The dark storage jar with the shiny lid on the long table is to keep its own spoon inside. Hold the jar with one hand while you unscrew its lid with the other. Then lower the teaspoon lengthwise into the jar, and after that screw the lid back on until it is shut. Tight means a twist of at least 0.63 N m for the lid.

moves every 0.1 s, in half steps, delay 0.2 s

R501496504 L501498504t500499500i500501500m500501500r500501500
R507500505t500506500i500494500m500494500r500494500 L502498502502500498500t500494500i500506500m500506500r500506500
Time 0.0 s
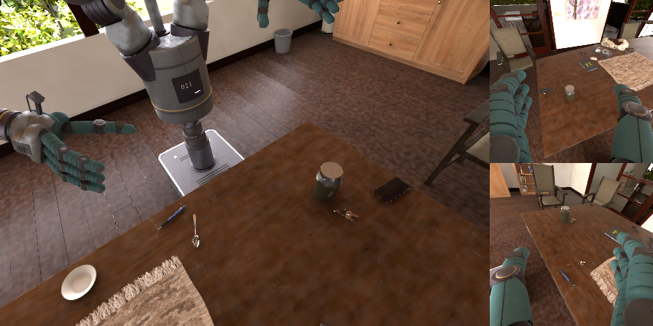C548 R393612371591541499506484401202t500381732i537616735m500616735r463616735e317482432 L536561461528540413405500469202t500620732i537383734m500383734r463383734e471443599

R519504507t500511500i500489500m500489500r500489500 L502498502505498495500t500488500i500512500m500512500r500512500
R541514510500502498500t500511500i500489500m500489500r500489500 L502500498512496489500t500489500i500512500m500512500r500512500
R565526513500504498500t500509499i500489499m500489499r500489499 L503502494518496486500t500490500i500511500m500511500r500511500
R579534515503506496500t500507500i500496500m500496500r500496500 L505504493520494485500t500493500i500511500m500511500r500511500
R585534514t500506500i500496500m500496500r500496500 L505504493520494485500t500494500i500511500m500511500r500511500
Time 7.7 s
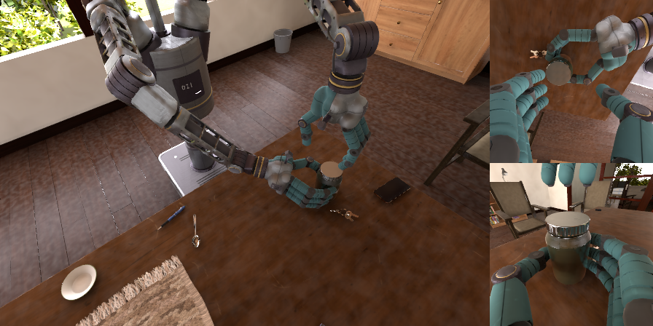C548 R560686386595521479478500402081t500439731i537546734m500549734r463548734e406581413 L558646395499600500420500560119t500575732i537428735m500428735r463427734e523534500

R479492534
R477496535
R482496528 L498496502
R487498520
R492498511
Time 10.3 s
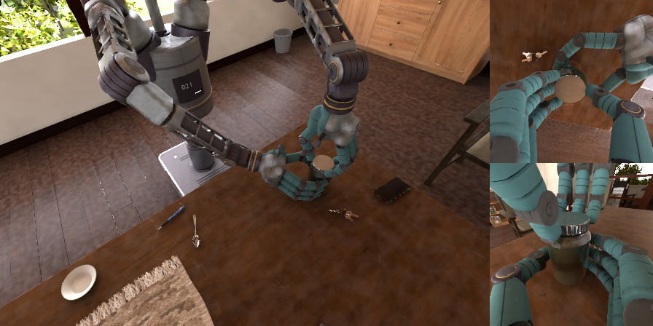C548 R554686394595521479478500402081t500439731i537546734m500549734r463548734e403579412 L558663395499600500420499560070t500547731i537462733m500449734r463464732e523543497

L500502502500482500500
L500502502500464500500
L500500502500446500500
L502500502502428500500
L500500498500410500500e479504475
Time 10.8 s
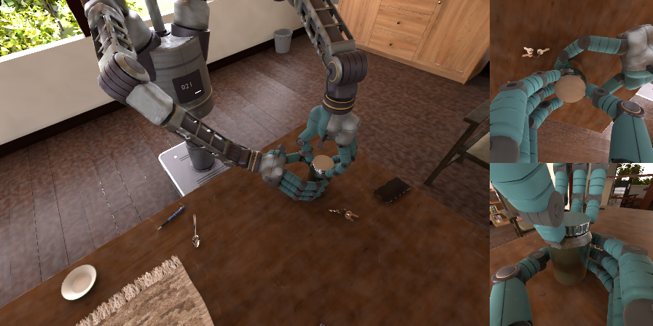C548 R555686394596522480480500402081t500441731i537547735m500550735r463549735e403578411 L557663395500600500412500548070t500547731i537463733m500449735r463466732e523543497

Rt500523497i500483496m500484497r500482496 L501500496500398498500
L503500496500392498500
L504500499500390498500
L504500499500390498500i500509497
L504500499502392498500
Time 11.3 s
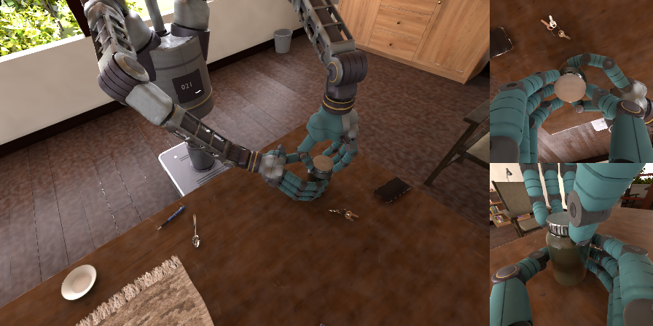C548 R555686394596522480480501402081t500440731i537547735m500549735r463548735e403578411 L557662395499600500405499470069t500547731i537462734m500450735r463468732e520540495

L504500499502392498500
L506500499500392498500e483510479
L508500501500394498500
L508500501500394498500
Rt500526495i500486496m500487497r500485497 L508502501500394498500
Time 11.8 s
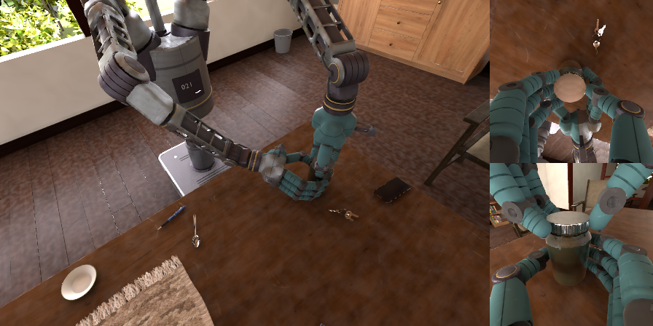C548 R555686394595522479479500402081t500439731i537546735m500548735r463547734e403578412 L557662394499600500471500404069t500547731i537462733m500449735r463468732e517539492

L508500501500394498500e482510481
L508500503500394498500
L507500505501394496500
L507500507501394496500
L507500507500396498500t500479494i500511497r500502499
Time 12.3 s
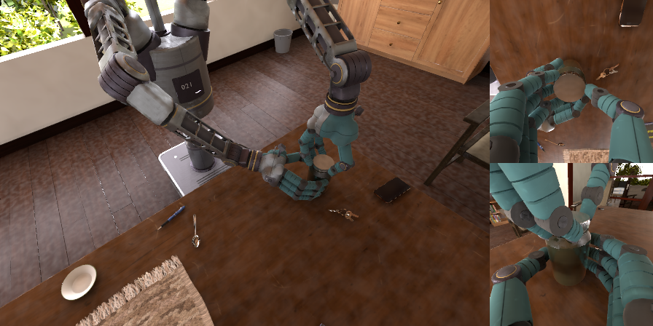C548 R555686394595522479479499402081t500439732i537545735m500548735r463547734e403578412 L558662393499600500562501421069t500546731i537461733m500448735r463468732e514537489

L507500507500396498500
L505500507502394498500e480510485
L503500508502394498500
L501500506502394498500
L501500508502394498500
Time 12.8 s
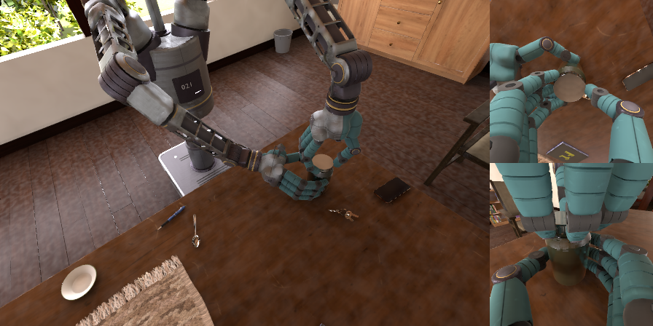C548 R554686394595521479479499402081t500439732i537545735m500548735r463547734e403579412 L559662394499600500600501504069t500545731i537461733m500448735r463468732e511535488

L501500508500396498500
L499500506500398498500
L499500506502406498500
L497500504502416500500e504526497
L497496504500444500500e518524504
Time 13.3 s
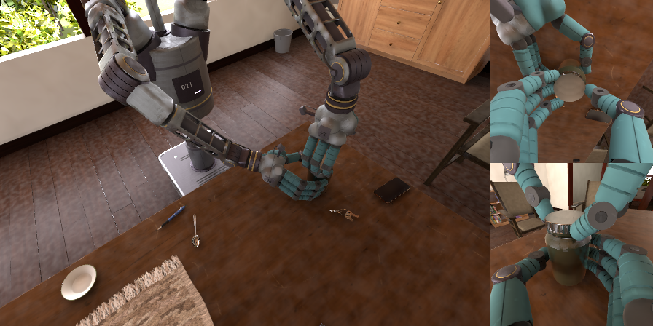C548 R554686394595521479479500402081t500439731i537545735m500548735r463547734e403579412 L559662395500600500563500578069t500545731i537461733m500448735r463468731e509532486

L499490504500474500500
L500478502e509514507
L500466500e511510510
L500470502e509512505
hold
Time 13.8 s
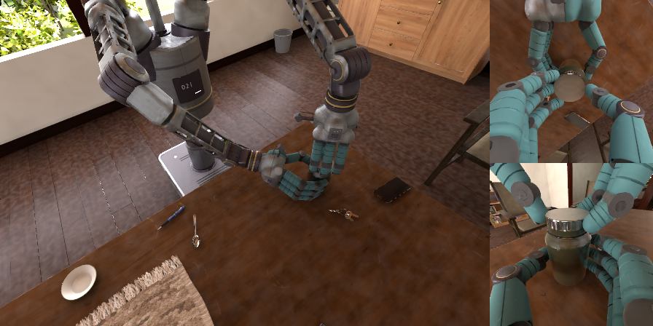C548 R554686394595521479478500402081t500439731i537545734m500548735r463547734e403579412 L559660395500600500525500597069t500546731i537461733m500448735r463469731e510531488

hold
hold
Rt500525496i500492498m500487497r500487498
Rt500520499i500498501m500493500r500496501
Rt500497506i500533506m500511503r500526507
Rt500466507i500583494m500541505r500575497
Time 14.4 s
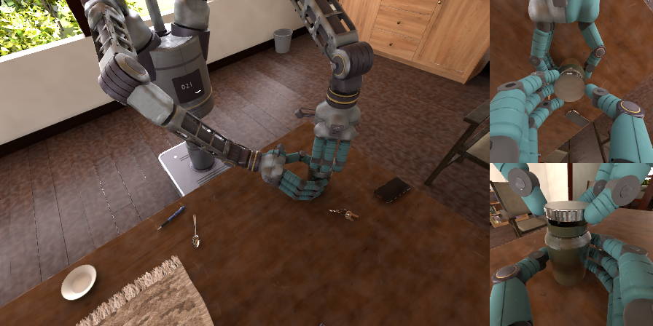C548 R554686394595521479478500402081t500439732i537545734m500548734r463547734e403579412 L559657395500600500526500597069t500546731i537461733m500448735r463469731e512530489

Rt500444501i500603477m500551502r500597480
Rt500447495i500574475m500554496r500577474
Rt500468493i500535481r500540479
Rt500486495i500518487m500517496r500518487 L497494504
Rt500498499i500513490r500512491
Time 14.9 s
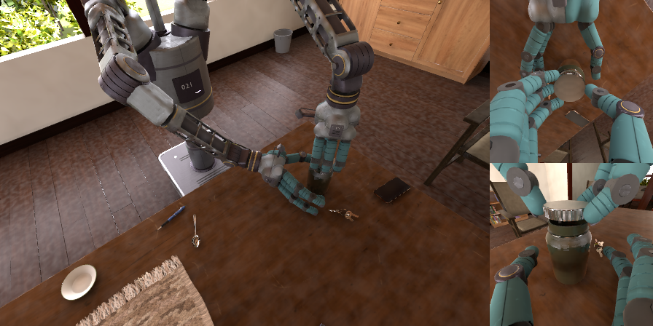C548 R554686394595521479478500402176t500395737i537645721m500600739r463640724e403579412 L559657395500600500526500597069t500546731i537461733m500448735r463469731e512530489

Rt500499500
R494492503t500513499m500494500r500507495e494508499 L498494502
R481488506t500512499m500488500r500504497 L498490502
R463480507500498502500m500489500 L500480502498500498500e508510503
R443470506496496503500t500505499m500489499 L504470501496500497500e516506514
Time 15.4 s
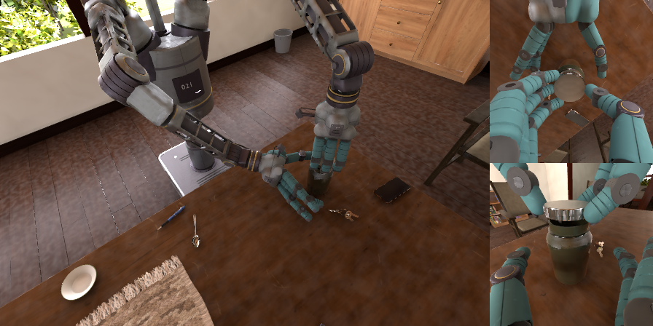C548 R554686394595521479478500402201t500386733i537664707m500615735r463662708e402579411 L559657395500600500526500597069t500546731i537461733m500448735r463469731e512530489

R425468500490492511500t500505500m500489500 L516458500493500493500e523492523
R413472490485486518500t500505500m500489500 L527450496487500490500t500479495i500512497m500525495r500501500
R408476479480478526500t500506500m500488500 L542440490480500485500
R407482471474474531500t500507500m500489500 L552438489474500482500
R408486465469472536500t500507500m500489500e475394495 L558436488472502480500
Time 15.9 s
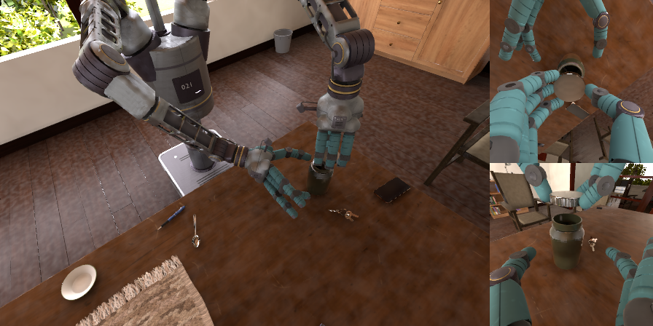C548 R539680394594527481482492402168t500400732i537664707m500596735r463664706e393565406 L562650394505600496526503597069t500546731i537461733m500448735r463469731e516524495

R408490465469470538500t500507499m500488500e478398501 L562436486473500478500
R404490465469470538500t500508499m500488500 L564438487471500476500
R404490467467468538500t500508500m500488500 L563440484471500476500
R405488471467468538500t500509500m500488500 L558442488473500478500e491460519
R407488471467468538500t500509500m500488500 L552448489476500483500e489470509
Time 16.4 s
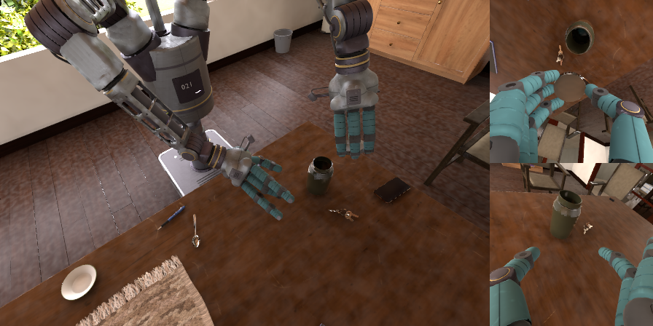C548 R514679386586550492511465407140t500410732i537664707m500578735r463664706e386537404 L578634389522594473528520594069t500546731i537461733m500449735r463469731e518506507

R407490473469468538500t500510500m500488500 L541460493482500485500e492482503
R407492473471468536500t500510500m500488500 L527472496487500488500e494492499
R406496475473466537500t500510500m500488500 L512484498493500493500
R408496477473464537500t500510500m500488498
R410498478475464537500t500509500m500488491e574444548 L502494502
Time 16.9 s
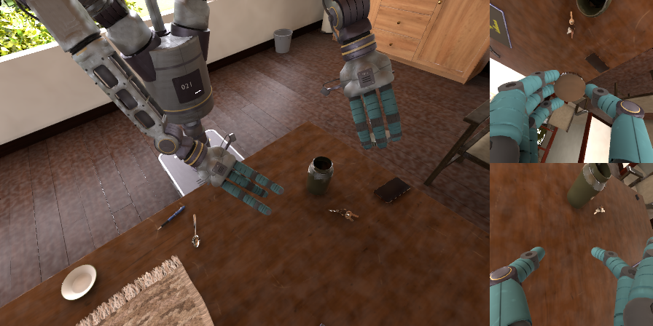C548 R490677379569572496549450429110t500422732i537664707m500560735r463664706e384515409 L591623385535583457532533589069t500546731i537461733m500449735r463469731e516497512

R408502477477464537500t500511500m500488484e594454553
R408506477479462537500t500512500m500488479
R408506476481460538500t500512500m500489485
R408512476484458540500t500512500m500490492
R410516476486458541500t500512493m500491498
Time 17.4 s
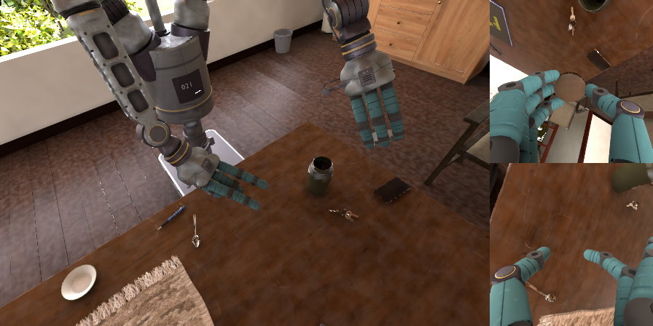C548 R466678373546589498581456461074t500437732i537664707m500539719r463664706e395502419 L592622385536582455533534588069t500546731i537461733m500449735r463469731e516496512

R415520474489456539500t500512486m500494499
R417524475491456537500t500511482m500494500e592546533
R425526476495462534500t500511482m500496500e583554525 L498496500
R440528480496468528500t500510488e566554517
R459524486497478520500t500508494
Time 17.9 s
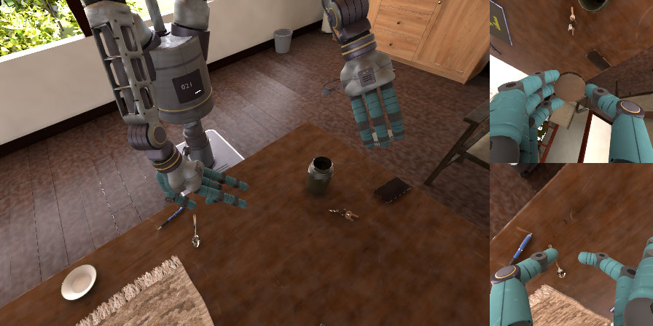C548 R442683367519598500598481501043t500456720i537664707m500527711r463664706e413504427 L592622385536582456533534588069t500546731i537461733m500449735r463469731e516496512

R476524495496488512500t500506498
R490520497497496506500t500505500 L497496504
R496520501t500504501
R498518500t500502501
R500516500t500503499i500498501m500495498r500497503
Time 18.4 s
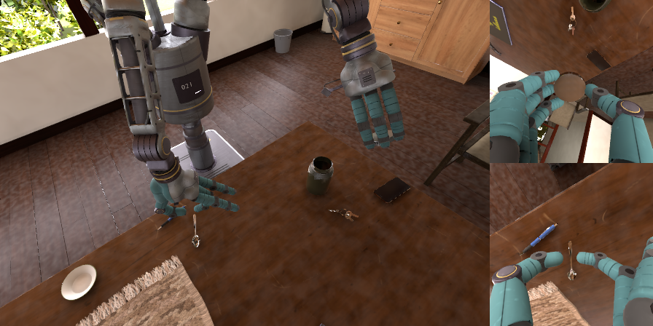C548 R432690364505600501598495519029t500467707i537664707m500524711r463664706e420512428 L592622385536582456533534588069t500546731i537461733m500449735r463469731e516496512

R498510500t500502500i500500499m500499500r500501500
R497506504t500502499i500499500m500497499r500499501
R498502502t500502501i500502499m500502501r500501499
Rt500502500 Lt500480495i500512496
Rr500504497
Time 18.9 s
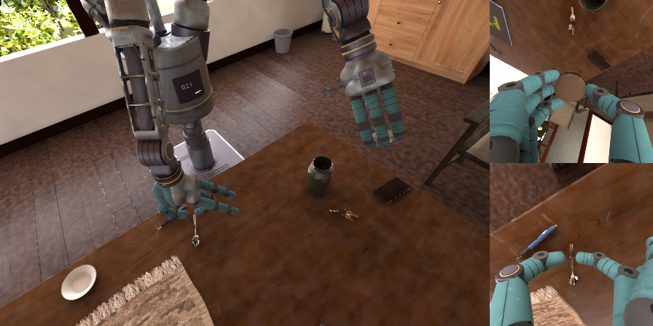C548 R432695363504600501598496518022t500471707i537663707m500522710r463664707e421516427 L592622385536582456533534588069t500546731i537461733m500449735r463469731e516496512

Rt500501500
Rr500502498
hold
hold
R499496504 L500496502
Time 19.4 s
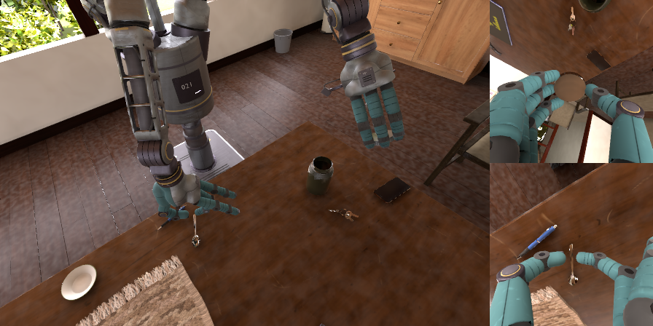C548 R432695363504600501598496518022t500473708i537664707m500523711r463665706e421516427 L592622385536582456533534588069t500546731i537462733m500449735r463469731e516496512

hold
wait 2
R500500502500498500500
R501504504500492500500
R501506506500488502500
R501506506498488502500
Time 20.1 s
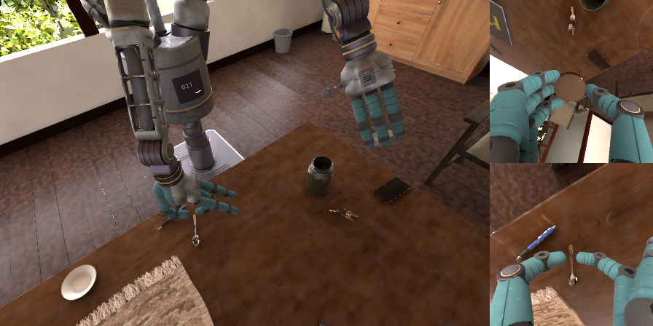C548 R432695364504600501598496519022t500473708i537664707m500523711r463664707e421516427 L592622385536582456533534588069t500546731i537462733m500449735r463469731e516496512

R501506504498490500500
R499506504500492500500
R499508504500494500500
R501508504
R500508502
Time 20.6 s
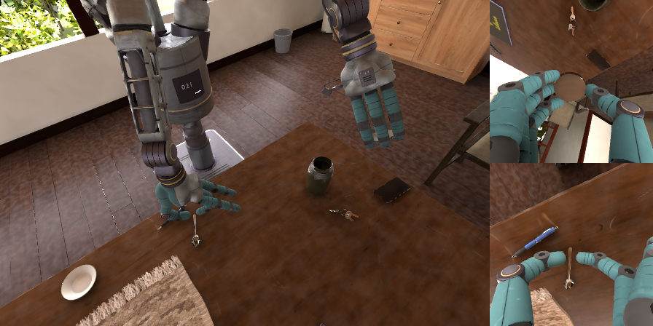C548 R433698364503600501596497528022t500473708i537664707m500523711r463664707e421518426 L592622385536582456533534588069t500546731i537462733m500449735r463469731e516496512

R498508502
R498508502
R498508502
R498508502
R498508502e506522497
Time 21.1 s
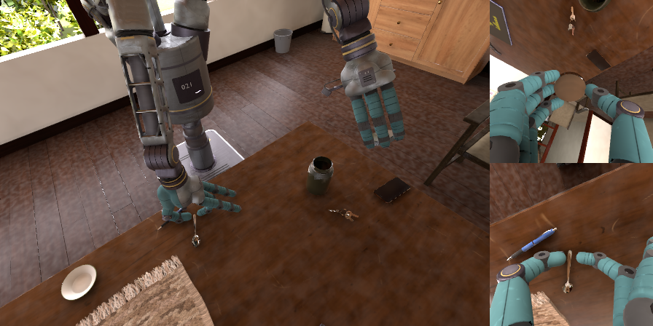C548 R433701365503600501595497530022t500473708i537664707m500523711r463664707e421520425 L592622385536582456533534588069t500546731i537462733m500449735r463469731e516496512

R500496502e502510498
hold
hold
hold
hold
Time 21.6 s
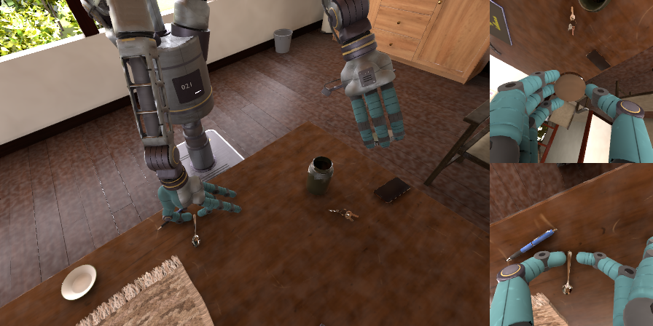C548 R433702365503600501596497529022t500474708i537664707m500523711r463664707e421521425 L592622385536582456533534588069t500546731i537462733m500449735r463469731e516496512

hold
hold
R498498500t500499501
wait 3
Rt500504501m500495500
hold
Rt500504500m500495500
Rt500504500m500495500
Rt500504500m500495500
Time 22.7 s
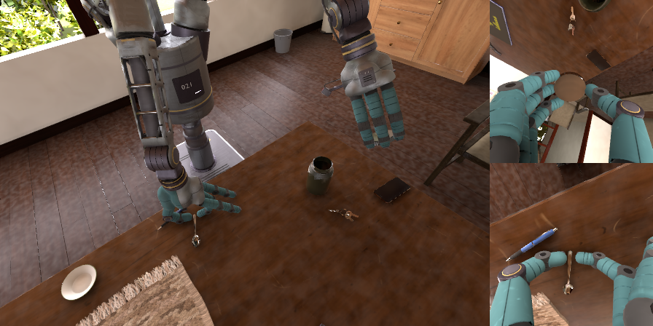C548 R433702365503600501596497529018t500475708i537664707m500521711r463664707e421521425 L592622385536582456533534588069t500546731i537462733m500449735r463469731e516496512

Rm500495500
Rt500504500m500495500
Rt500504500m500495500
Rt500504500m500496500
Rt500500499m500498499
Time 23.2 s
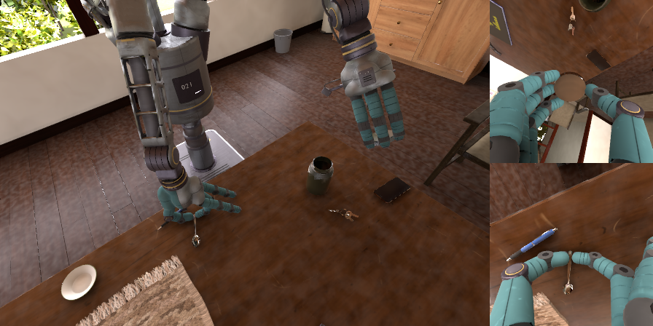C548 R433702365503600501596497529004t500481708i537664707m500513711r463664707e421521425 L592622385536582456533534588069t500546731i537462733m500449735r463469731e516496512

R500500502t500502498i500496503m500494496r500494505
Rt500505496i500491507m500489493r500490508
Rt500506497i500490508m500488493r500490508
Rt500507497i500490508r500490508
Ri500490507r500490507
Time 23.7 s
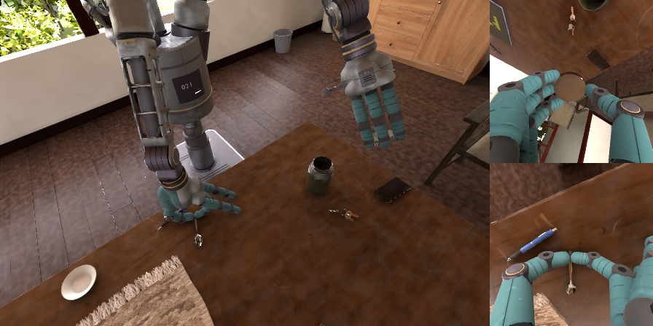C548 R433702365503600501596497529001t500482707i537660710m500511711r463659711e421521425 L592622385536582456533534588069t500546731i537462733m500449735r463469731e516496512

Ri500490507r500489507
R498498502i500489507m500488493r500489507
R496496501i500489507r500489507
R496496501i500489507r500489507
R496492501t500508495i500489506r500489506
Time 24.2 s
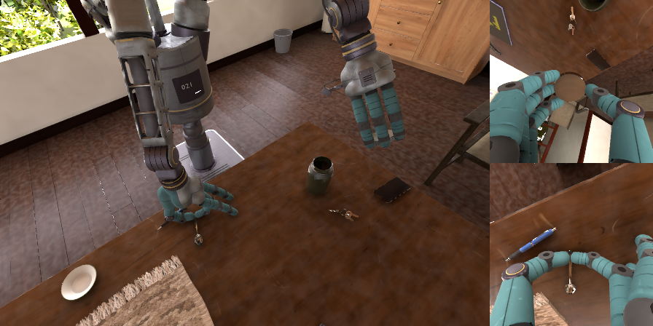C548 R433701365504600501595496530001t500482708i537648719m500511711r463647720e420520424 L592622385536582456533534588069t500546731i537462733m500449735r463469731e516496512

R498486502i500489506r500489506
R498474502t500506496i500489506m500492496r500489506 Lt500480496m500525494
R498462502t500504498m500495498r500493504
R498458502t500503499i500503499m500497500r500503498
R498464502i500510494r500511494
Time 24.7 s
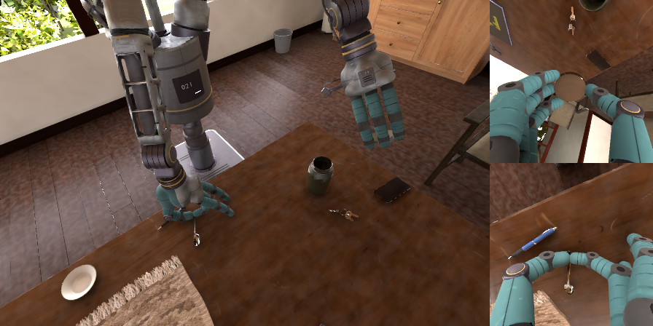C548 R433699365504600501595496529000t500483708i537634728m500508709r463633728e419518425 L592622385536582456533533588069t500547731i537462733m500449735r463469731e516496512

R500476502i500513493m500497499r500514492
Rt500503498i500511493r500512493
R500496502t500504498i500508495m500496498
Rr500505497
Ri500503498
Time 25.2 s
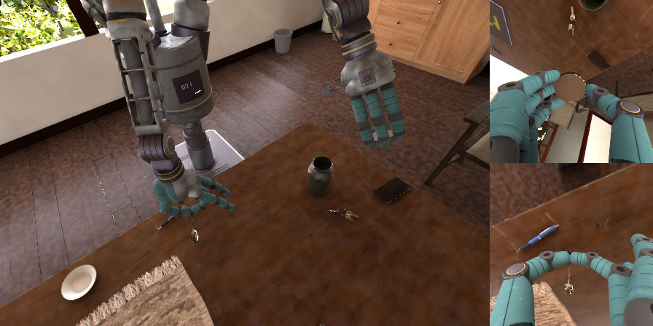C548 R433692365503600501595497530000t500483708i537643722m500508710r463643722e420512427 L592622385536582456533534588069t500547732i537462732m500450735r463469731e516496512

R500490502500502498500
R504482503501506494500
R514464502502514488500
R524446503503522480500e459464490
R536426503503528474500
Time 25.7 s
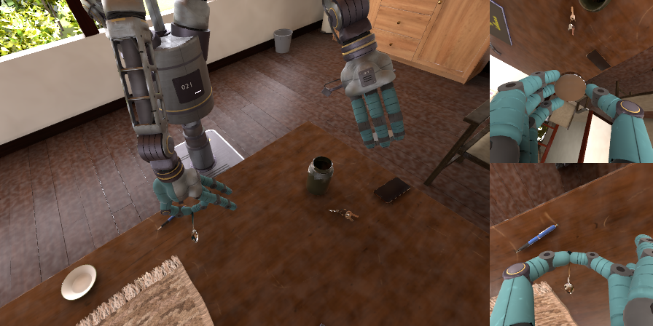C548 R434691365505600501596495528000t500483708i537648719m500508710r463649719e419511427 L592622385536582456533534588069t500547732i537462732m500450735r463469731e516496512

R543416508506534471500
R549410509509538467500
R555410511511538467500
R559412512511536467500e430458497
R564414517513534465500e436466497
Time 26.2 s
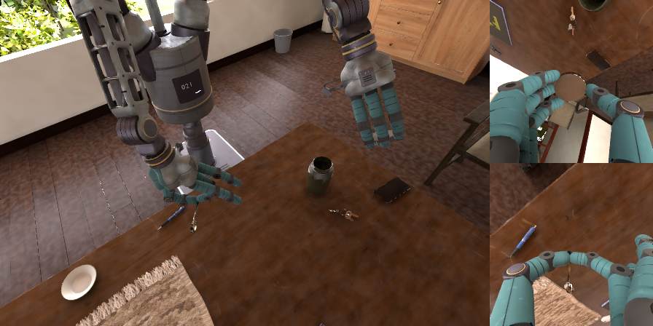C548 R444674366526597500597474501000t500483709i537648719m500508710r463648719e403496426 L592622385536582456533533588069t500547732i537462732m500450735r463469731e516496512

R566418519515534466500e438472496
R572420522514532468500
R575426524516530468500
R579430525518528468500
R583436525519528466500
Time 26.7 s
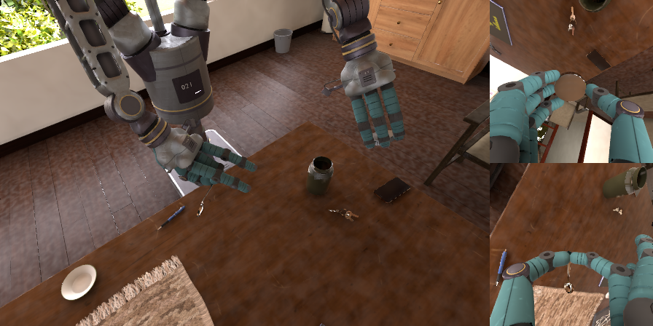C548 R462652370551586496581451468000t500483709i537648719m500508710r463648719e386484427 L592622385536582456533533588069t500547732i537462732m500450735r463469731e516496512

R587440528521526466500e470512484
R587446530522526469500
R593450531523524467500
R597458531525522467500
R597466531527522467500
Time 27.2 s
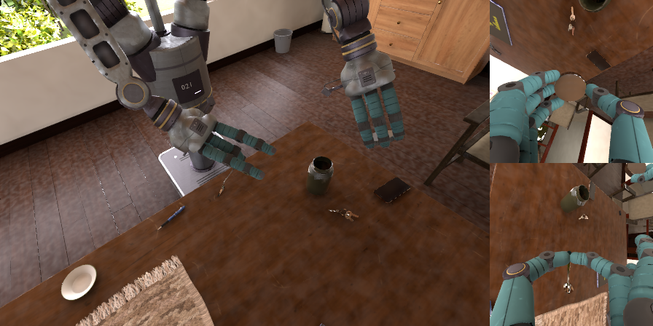C548 R484637376570571493555441440000t500483709i537648719m500508710r463648719e377482426 L592622385536582456533533588069t500547732i537462732m500450735r463469731e516497512

R601470530529522468500
R601476530529520468500
R603480530531520466500
R603486528531520466500
R603492528533520466500
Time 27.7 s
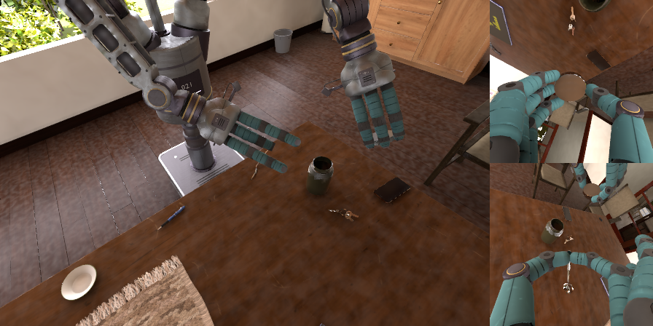C548 R508628383583555492528447420000t500483708i537648719m500508710r463648719e379490421 L592622385536582456533534588069t500547732i537462732m500450735r463469731e516496512

R603496526533520466500
R603500526533522464500
R604504524533522464500e560612474
R596510523531520466500e558618478
R584510517529518468500e553616483
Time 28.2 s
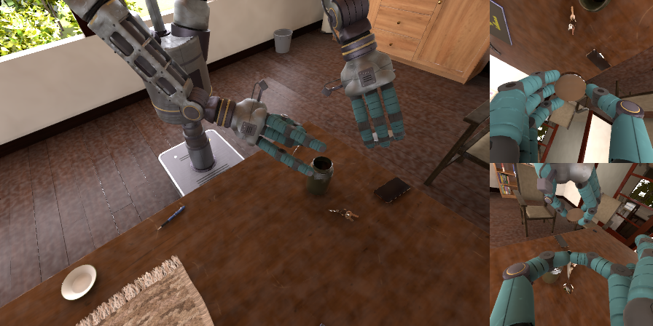C548 R538625389595530488497472404000t500483708i537648719m500508710r463648719e391508415 L592622385536582456533534588069t500547732i537462732m500450735r463469731e516496512

R565508515522516473500
R543504510515512480500
R523502507508506489500
R507500505
hold
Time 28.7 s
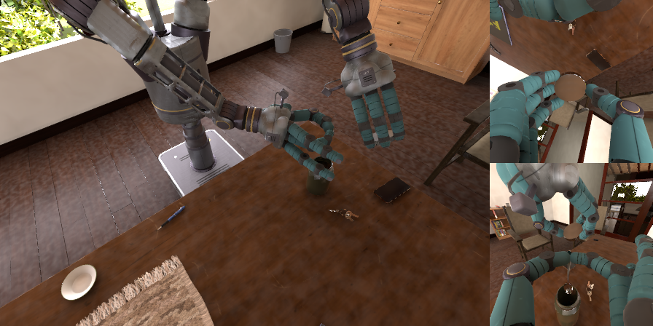C548 R558627392597510479479498402000t500483708i537648719m500508710r463648719e402531411 L592623385536582456533534588069t500547732i537462732m500450735r463469731e516496512

R497498504500500500500
hold
R498502502
R498508498
R499524496
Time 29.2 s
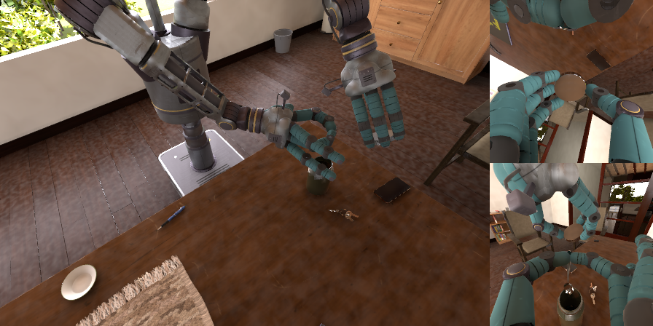C548 R559627393597509478478500402000t500483708i537648719m500508710r463648719e403533412 L592622385536582456533534588069t500547732i537462732m500450735r463469731e516496512

R498542498
R496560499
R494572503
R491576507
R491574509e510580499
